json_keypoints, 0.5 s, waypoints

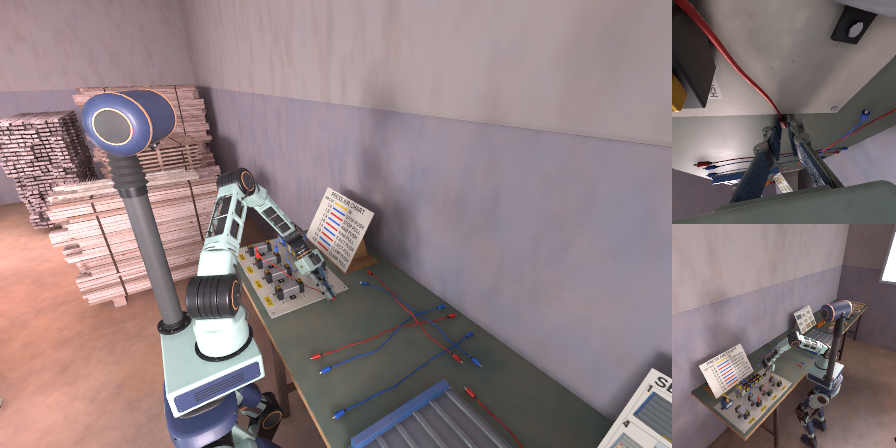R 459 195 24, 27 -59 -77, 91 41 0, 12. Base. Camera -15 -695 818, 45 78 -43, 86 -50 -2
{"arm": {"points": [426.8, 265.5, 115.4, 443.9, 188.5, 23.5, 473.3, 201.8, 23.5]}, "base": [0.0, 0.0, 0.000]}

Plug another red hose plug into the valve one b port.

{"arm": {"points": [451.7, 261.0, 248.8, 450.8, 231.1, 132.2, 469.9, 237.1, 132.3]}, "base": [0.0, -0.2, 0.000]}
